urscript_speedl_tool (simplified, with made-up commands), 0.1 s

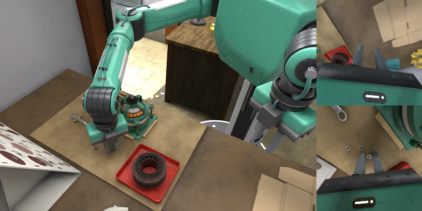R -138 603 422, 0 100 1, 90 0 44, 19. L 240 385 294, 1 100 0, 46 0 -89, 30. Base. Camera 1446, 1 69 72, 100 -2 0

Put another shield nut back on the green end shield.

right: speedl(in_tool([0.000, 0.000, 0.000, -0.02, 0.02, 0.00]), a=5)
right: rq_move(255)
left: speedl(in_tool([0.000, 0.000, 0.000, 0.00, 0.00, 0.00]), a=5)
left: rq_move(186)
set_base([0.000, 0.000, 0.00])
